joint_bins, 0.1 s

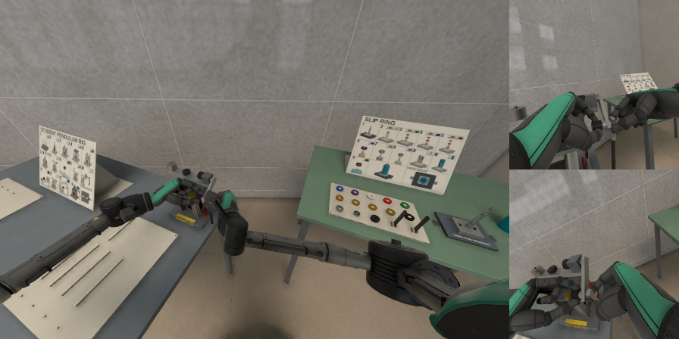R joints 40 26 -71 108 -18 -66 144, 521 48 935, 55 68 -49, 77 -63 -1, 2, tips 14 34 124, 16 56 126, 7 45 62, -10 43 56, -22 42 51. L joints 43 46 -55 81 -30 37 115, 542 85 942, 2 -79 -61, -68 44 -59, 4, tips 14 -34 124, 15 -62 125, 7 -45 63, -10 -43 56, -22 -42 51. Torso joints 305. Base. Head -12 34. Camera 116 -18 1374, 77 -17 -62, -20 -98 1

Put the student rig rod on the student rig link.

128 127 128 127 128 128 128 0 128 128 128 128 128 128 128 128 128 128 128 128 128 128 128 128 128 128 128 128 128 128 0 128 128 128 128 128 128 128 128 128 128 128 128 128 128 128 128 128 128 128 128 128
